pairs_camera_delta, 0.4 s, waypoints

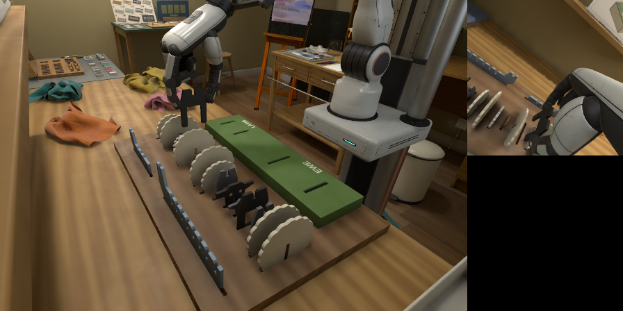R -92 -131 650, -4 85 52, -85 25 -46, 37, tips 22 26 176, 22 105 178, 9 62 91, -14 58 81, -31 59 73. Camera 405, 3 -85 -52

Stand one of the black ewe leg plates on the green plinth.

position x=+75 y=-12 z=-32 rotation rx=+0.1 ry=+0.6 rz=-0.2 grip=-15 thumb thumb_x=+2 thumb_y=+20 thumb_z=-3 index index_x=+2 index_y=-20 index_z=-4 middle middle_x=+0 middle_y=+2 middle_z=-2 ring ring_x=-1 ring_y=+2 ring_z=-1 little little_x=+0 little_y=+0 little_z=+0
